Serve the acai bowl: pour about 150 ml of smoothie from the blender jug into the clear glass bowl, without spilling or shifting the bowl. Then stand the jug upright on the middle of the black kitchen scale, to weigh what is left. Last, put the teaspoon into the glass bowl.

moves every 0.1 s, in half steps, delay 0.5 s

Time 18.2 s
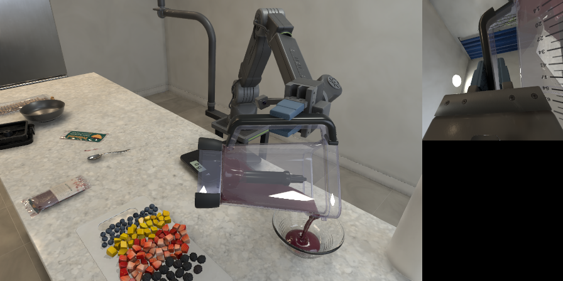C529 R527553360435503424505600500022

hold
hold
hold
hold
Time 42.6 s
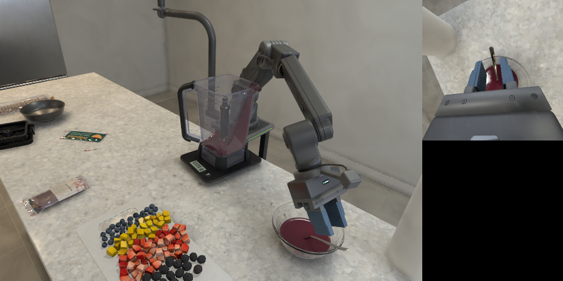C529 R559605352533580450416502446030

R499462502
R500480500
hold
R500500500
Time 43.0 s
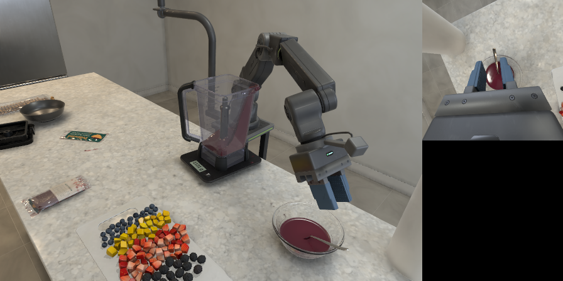C529 R558589353533580450416502446030

hold
hold
hold
hold
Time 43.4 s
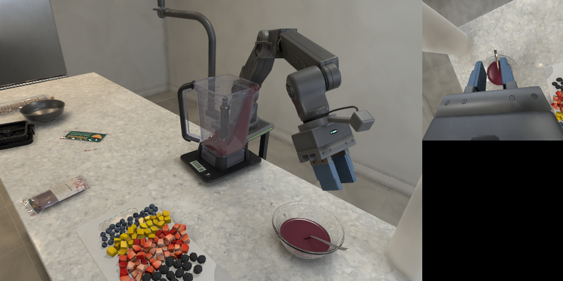C529 R557580353533580450416502446030

R500502500
hold
hold
hold
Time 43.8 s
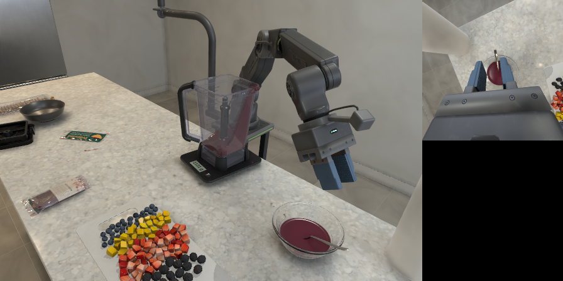C529 R557580353533580450416502446030

hold
hold
hold
hold
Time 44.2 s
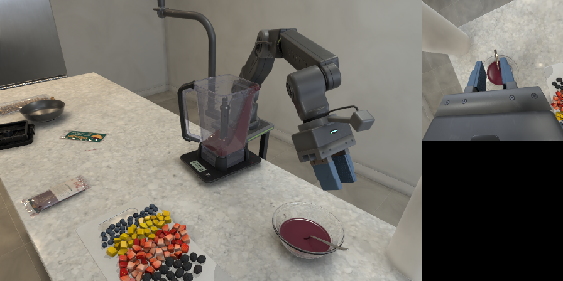C529 R557580353533580450416502446030

hold
hold
hold
hold
